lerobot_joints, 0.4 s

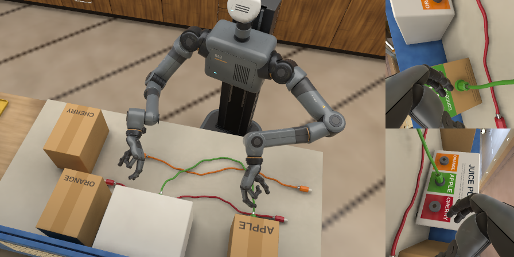R joints 26 31 -16 104 30 -47 -51, 722 -201 121, 82 -22 -53, 36 92 16, 73, tips 17 2 123, 28 91 125, 6 92 125, -13 40 66. L joints 36 71 -43 124 17 -83 13, 595 326 132, 28 77 -58, -90 41 12, 61, tips 17 -8 123, 27 -86 125, 6 -85 125, -13 -40 67. Torso joints 565. Base. Camera 1124 301 1359, -48 -24 -84, -45 89 0
{"right_j1.pos": 26.1, "right_j2.pos": 31.3, "right_j3.pos": -15.8, "right_j4.pos": 104.3, "right_j5.pos": 30.4, "right_j6.pos": -46.5, "right_j7.pos": -51.0, "right_grip.pos": 76, "right_thumb_x.pos": 16.6, "right_thumb_y.pos": 2.3, "right_thumb_z.pos": 123.5, "right_index_x.pos": 27.6, "right_index_y.pos": 91.2, "right_index_z.pos": 125.0, "right_middle_x.pos": 5.6, "right_middle_y.pos": 91.5, "right_middle_z.pos": 124.8, "right_ring_x.pos": -13.1, "right_ring_y.pos": 40.5, "right_ring_z.pos": 66.3, "left_j1.pos": 35.7, "left_j2.pos": 71.2, "left_j3.pos": -43.3, "left_j4.pos": 124.0, "left_j5.pos": 17.4, "left_j6.pos": -82.6, "left_j7.pos": 12.5, "left_grip.pos": 63, "left_thumb_x.pos": 16.7, "left_thumb_y.pos": -8.1, "left_thumb_z.pos": 123.3, "left_index_x.pos": 27.1, "left_index_y.pos": -85.5, "left_index_z.pos": 124.8, "left_middle_x.pos": 5.6, "left_middle_y.pos": -85.0, "left_middle_z.pos": 124.8, "left_ring_x.pos": -13.1, "left_ring_y.pos": -40.1, "left_ring_z.pos": 66.6, "t1.pos": 565.3, "forward.pos": 0.0, "left.pos": 0.0, "turn_left.pos": 0.0}

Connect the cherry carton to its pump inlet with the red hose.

{"right_j1.pos": 24.4, "right_j2.pos": 23.5, "right_j3.pos": -12.9, "right_j4.pos": 101.2, "right_j5.pos": 11.9, "right_j6.pos": -50.5, "right_j7.pos": -37.6, "right_grip.pos": 76, "right_thumb_x.pos": 16.8, "right_thumb_y.pos": 3.0, "right_thumb_z.pos": 123.8, "right_index_x.pos": 27.2, "right_index_y.pos": 90.7, "right_index_z.pos": 125.0, "right_middle_x.pos": 5.6, "right_middle_y.pos": 91.1, "right_middle_z.pos": 124.6, "right_ring_x.pos": -13.3, "right_ring_y.pos": 40.6, "right_ring_z.pos": 65.8, "left_j1.pos": 34.4, "left_j2.pos": 67.1, "left_j3.pos": -43.2, "left_j4.pos": 122.2, "left_j5.pos": 10.4, "left_j6.pos": -93.2, "left_j7.pos": 25.3, "left_grip.pos": 63, "left_thumb_x.pos": 16.8, "left_thumb_y.pos": -8.7, "left_thumb_z.pos": 123.3, "left_index_x.pos": 27.4, "left_index_y.pos": -85.5, "left_index_z.pos": 124.9, "left_middle_x.pos": 5.6, "left_middle_y.pos": -84.5, "left_middle_z.pos": 124.2, "left_ring_x.pos": -13.1, "left_ring_y.pos": -40.1, "left_ring_z.pos": 66.7, "t1.pos": 565.2, "forward.pos": 0.0, "left.pos": 0.0, "turn_left.pos": 0.0}
